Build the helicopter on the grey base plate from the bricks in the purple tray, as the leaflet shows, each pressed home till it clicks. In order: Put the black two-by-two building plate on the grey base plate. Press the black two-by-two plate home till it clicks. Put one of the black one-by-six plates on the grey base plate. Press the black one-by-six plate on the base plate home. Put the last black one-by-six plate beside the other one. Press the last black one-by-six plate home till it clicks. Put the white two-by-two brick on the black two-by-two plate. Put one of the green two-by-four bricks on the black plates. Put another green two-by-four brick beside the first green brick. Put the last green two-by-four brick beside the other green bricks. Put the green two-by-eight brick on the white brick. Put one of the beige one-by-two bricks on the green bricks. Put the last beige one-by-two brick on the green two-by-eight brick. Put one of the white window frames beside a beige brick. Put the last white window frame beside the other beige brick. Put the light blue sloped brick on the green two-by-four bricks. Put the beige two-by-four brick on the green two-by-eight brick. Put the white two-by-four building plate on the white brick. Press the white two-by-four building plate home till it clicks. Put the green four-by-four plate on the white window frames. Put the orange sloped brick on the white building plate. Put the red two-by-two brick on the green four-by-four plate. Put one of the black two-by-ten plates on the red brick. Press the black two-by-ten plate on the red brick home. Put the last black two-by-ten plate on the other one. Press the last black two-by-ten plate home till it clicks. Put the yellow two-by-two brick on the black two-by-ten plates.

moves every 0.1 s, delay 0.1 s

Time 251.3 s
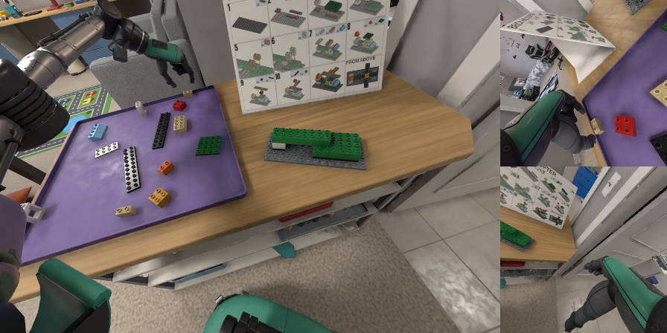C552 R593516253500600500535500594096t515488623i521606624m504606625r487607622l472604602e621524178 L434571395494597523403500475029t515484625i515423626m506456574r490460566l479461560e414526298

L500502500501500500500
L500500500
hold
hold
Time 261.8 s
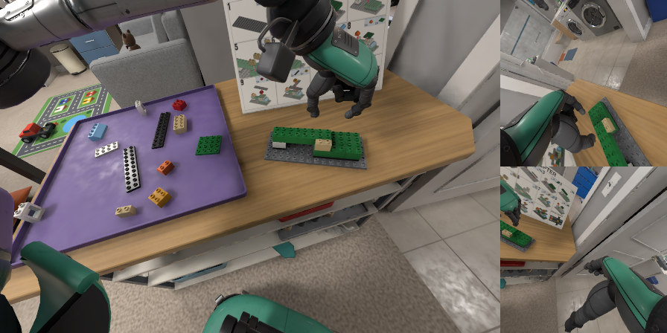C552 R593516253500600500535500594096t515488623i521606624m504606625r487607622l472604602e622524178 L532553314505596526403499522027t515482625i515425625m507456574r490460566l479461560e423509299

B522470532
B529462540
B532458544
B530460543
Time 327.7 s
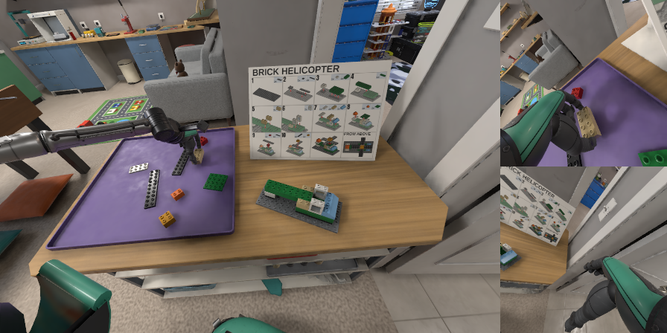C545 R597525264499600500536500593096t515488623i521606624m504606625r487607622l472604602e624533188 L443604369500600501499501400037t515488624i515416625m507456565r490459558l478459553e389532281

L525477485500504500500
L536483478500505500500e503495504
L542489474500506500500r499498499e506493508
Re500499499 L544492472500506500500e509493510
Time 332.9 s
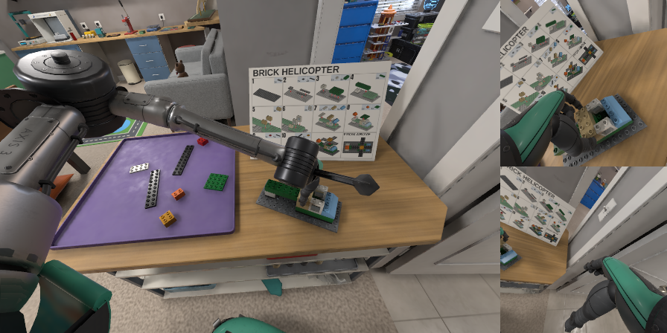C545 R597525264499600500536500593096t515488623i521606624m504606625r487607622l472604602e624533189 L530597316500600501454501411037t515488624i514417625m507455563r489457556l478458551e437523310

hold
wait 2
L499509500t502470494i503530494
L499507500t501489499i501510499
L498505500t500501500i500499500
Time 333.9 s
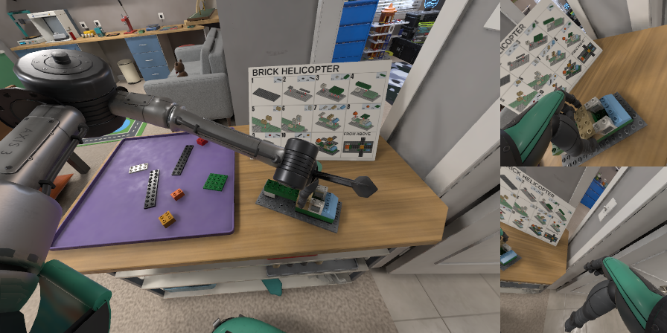C545 R597525264499600500536500593096t515488623i521606624m504606625r487607622l472604602e624533188 L529598316500600500454500411041t515491624i514414625m507455563r489457556l478458551e437523309

Lt500506500i501495500m500501505r500501502l500501501
Lt500503500m500500506r500502506l501502505
Lt500503500i501497500m500500506r500502504l500501504
L500498500t500503500i500498500m500500506r500502506l501501506
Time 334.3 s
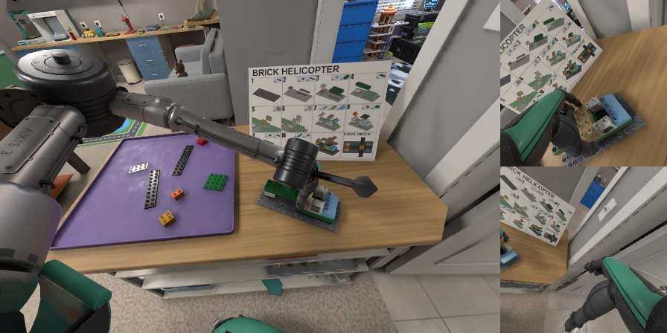C545 R597525264499600500536500593096t515488623i521606624m504606625r487607622l472604602e624533188 L529598316500600500454500411048t515496624i515409625m507456568r490458559l478460554e437523309

L500495500t500502500i500499500r500501505
L500488500m500501503r500501505l501501503
L500482500i500501500r500500502
L500479500r500500501l500500501
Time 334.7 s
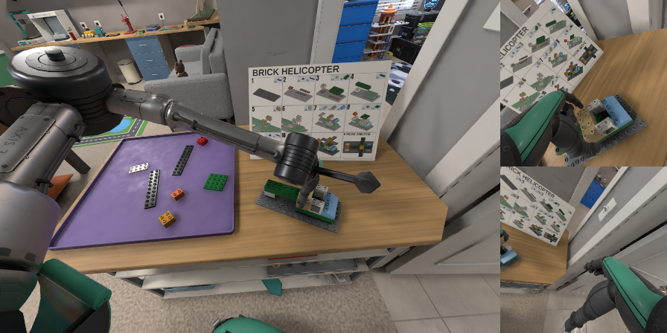C545 R597525264499600500536500593096t515488623i521606624m504606625r487607622l472604602e624533188 L529594316500600500454500411050t515498624i515408625m507456573r490460565l479461559e437522309

L500481500m500500501
L500489500
L500496500
hold
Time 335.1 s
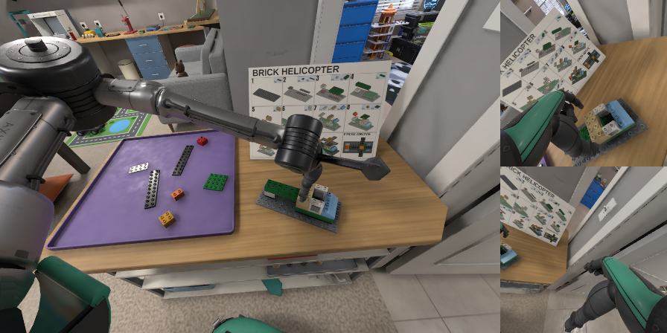C545 R597525264499600500536500593096t515488623i521606624m504606625r487607622l472604602e624533188 L529588316500600500454500411050t515498624i515409625m507457574r490460566l478461559e435519308

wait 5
Li500499500
Lt500504500i500496500
Lt500509500i500491500
Lt500512499i500488499
Lt500511499i500490499
hold
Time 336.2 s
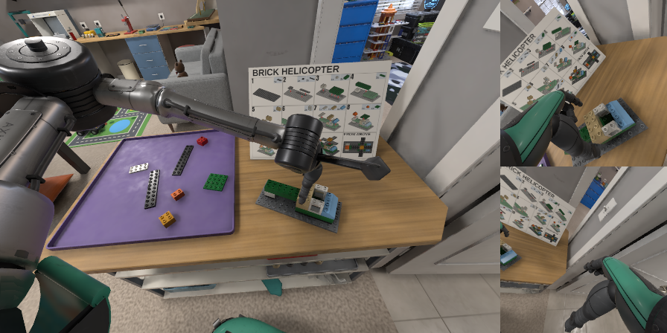C545 R597525264499600500536500593096t515488623i521606624m504606625r487607622l472604602e624533188 L529588316500600500454500411063t515506624i515399625m507457574r490460566l478461559e435520308

hold
hold
hold
L491498502500499500500t500493502i500502501
L481496505500498500500t500488501i500508501
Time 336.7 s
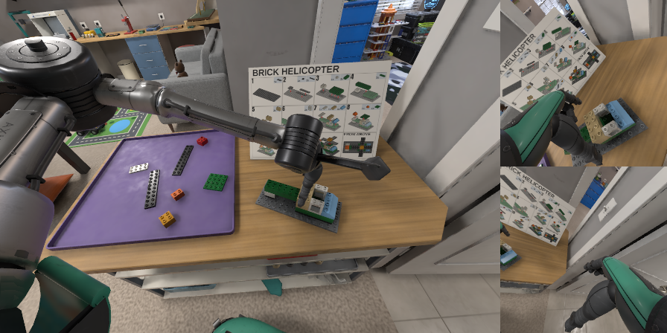C545 R597525264499600500536500593096t515488623i521606624m504606625r487607622l472604602e624533188 L529588316500600500454500411071t515512623i515395624m507457574r490460566l478461559e435520308

L471497509500496500500t500485500i500512501e473497493
L463500512500494500500t500488497i500512499e466498490
L455502515500493500500t500490492i500512491
L450503516500493501500t500488485i500513484
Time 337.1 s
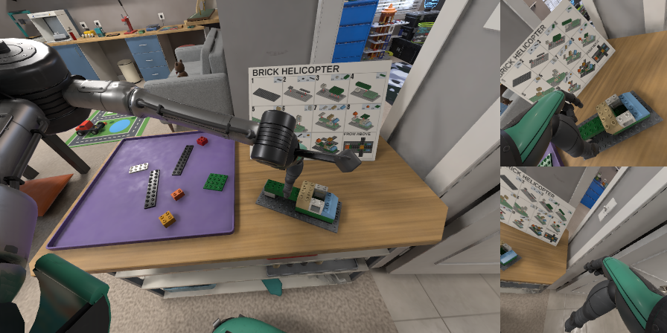C545 R597525264499600500536500593096t515488623i521606624m504606625r487607622l472604602e624533188 L515587320500600501461501408047t515495623i515410625m507457574r490460566l478461559e419520303

L447504517500492501500t501490485i501511484
L447504517500492500500t500495495i500504497e456510473
L447505517500492500500t501488494i502510494m500500498r500500499l501500499e459510470
L448504517500492500500t500499499i500499500m499500500r500500501l501500500e461513467
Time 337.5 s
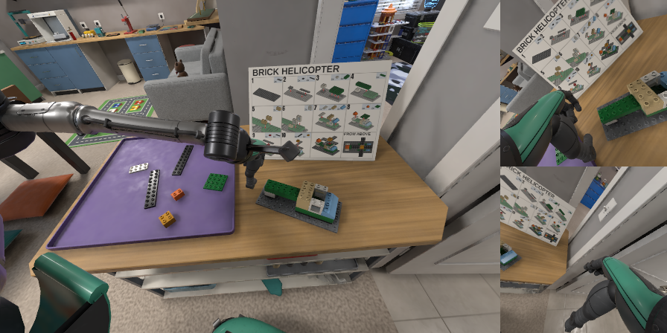C545 R597525264499600500536500593096t515488623i521606624m504606625r487607622l472604602e624533188 L493589328500600501471501404030t516484610i516422611m507457574r490460566l478461559e399524292

L448505517500492500500t500495499i501506497m500500498r500500499l501500499e466515466
L448504518500492501500t500504499i500497500m500500501r500500501l500500501
L448505518500492501500t500502499i500499499
L447504518500492500500
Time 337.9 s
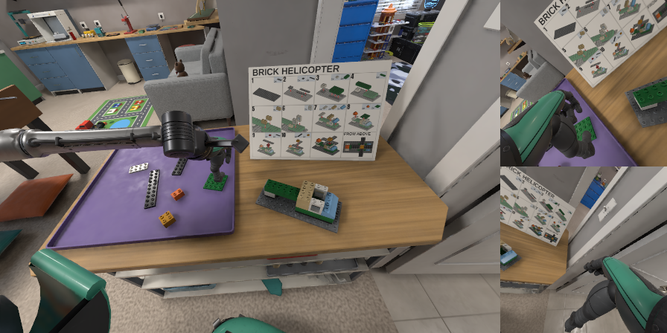C545 R597525264499600500536500593096t515488623i521606624m504606625r487607622l472604602e624533188 L473591334500600501482500402023t516480608i517427608m506457573r490460565l479461559e388529280

L447505517500492500500
L447505517500491501500
L448504518500491501500
L448504518500492500500
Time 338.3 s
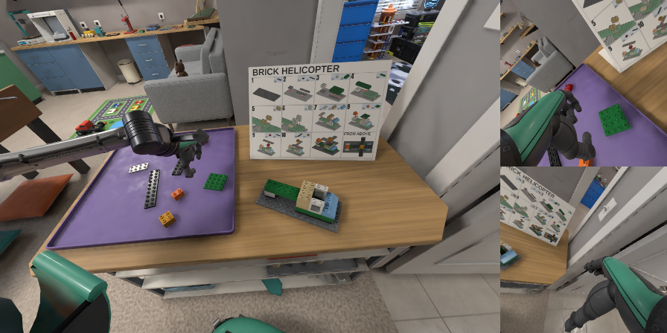C545 R597525264499600500536500593096t515488623i521606624m504606625r487607622l472604602e624533188 L450593342499600500494500400027t516482607i516424608m506457574r490460566l479461560e380535266

L448504518500492500500e494509479
L447504518500492500500e496509484
L447504518501492500500e497506487
L447505517501492500500e498504490
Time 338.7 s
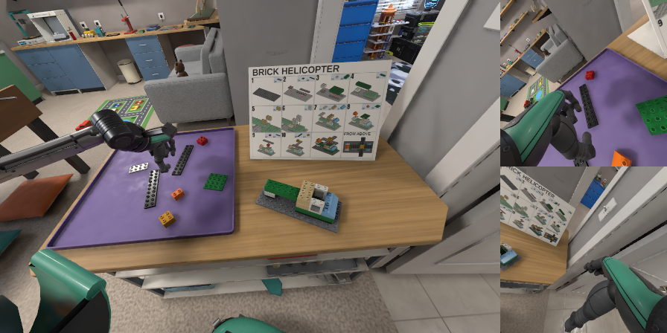C545 R597525264499600500536500593096t515488623i521606624m504606625r487607622l472604602e624533188 L427595350500600500506500400027t516482607i516424608m506457574r490460566l479461560e377539257

L447504517500492501500e499502495
L448505518500492501500e500501499
L450507518501492500500
L454511515501493500500
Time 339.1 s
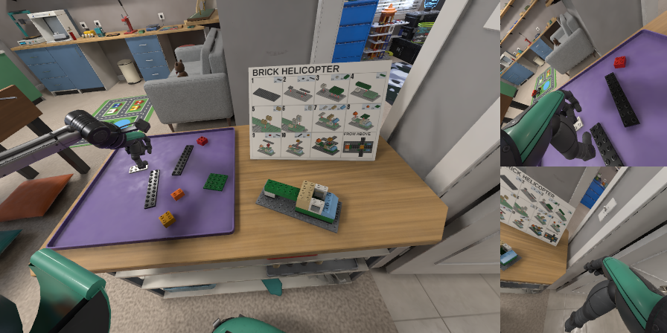C545 R597525264499600500536500593096t515488623i521606624m504606625r487607622l472604602e624533188 L404597357500600500518500402027t516482607i516424608m506457574r490460566l479461560e376540254

L465518511500494501500
L477522507500496501500
L489521503
L496515501
